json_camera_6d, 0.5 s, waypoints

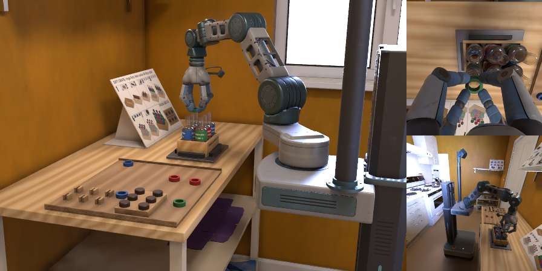R -27 -109 1908, -1 97 24, -88 11 -47, 30, tips 0 -25 157, 25 0 157, 0 24 158, -25 0 158. Base. Camera 1331, 1 -97 -25
{"arm": {"position": [-0.027, -0.109, 1.908], "rotation": [0.481, 0.220, -0.849, -0.877, 0.105, -0.469], "gripper": 0.030, "thumb": [0.000, -0.025, 0.157], "index": [0.025, 0.000, 0.157], "middle": [0.000, 0.024, 0.158], "ring": [-0.025, 0.000, 0.158]}, "base": [0.000, 0.000, 0.000]}

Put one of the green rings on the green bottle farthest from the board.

{"arm": {"position": [-0.027, -0.096, 1.912], "rotation": [0.481, 0.221, -0.849, -0.877, 0.105, -0.469], "gripper": 0.015, "thumb": [0.000, -0.020, 0.155], "index": [0.018, 0.000, 0.154], "middle": [0.000, 0.016, 0.154], "ring": [-0.016, 0.000, 0.154]}, "base": [0.000, 0.000, 0.000]}
